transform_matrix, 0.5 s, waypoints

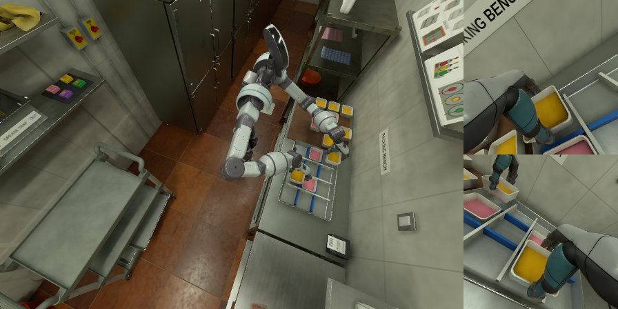R 501 -398 121, 0 -1 -100, 100 -3 0, 98, tips 21 0 153, 30 117 155, 5 119 155. L 751 -123 121, 1 1 -100, -100 3 -1, 98, tips 21 2 154, 29 -117 155, 6 -117 155. Base. Camera 157 -1013 1288, -15 44 -89, 93 37 3
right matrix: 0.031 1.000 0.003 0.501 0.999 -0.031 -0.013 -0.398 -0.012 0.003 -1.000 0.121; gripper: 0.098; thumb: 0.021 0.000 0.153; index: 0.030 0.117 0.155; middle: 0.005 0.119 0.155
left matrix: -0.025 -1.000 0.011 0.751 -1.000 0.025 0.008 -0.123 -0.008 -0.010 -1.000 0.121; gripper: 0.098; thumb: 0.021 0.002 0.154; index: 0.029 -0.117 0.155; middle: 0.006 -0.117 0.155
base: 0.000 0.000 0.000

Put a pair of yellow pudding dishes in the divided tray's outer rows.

right matrix: 0.031 0.998 -0.049 0.492 1.000 -0.031 -0.005 -0.397 -0.006 -0.049 -0.999 0.083; gripper: 0.083; thumb: 0.022 0.035 0.153; index: 0.029 0.093 0.155; middle: 0.006 0.107 0.154
left matrix: -0.025 -0.997 0.074 0.759 -1.000 0.025 0.005 -0.122 -0.007 -0.073 -0.997 0.082; gripper: 0.083; thumb: 0.022 -0.032 0.154; index: 0.029 -0.094 0.156; middle: 0.006 -0.104 0.154
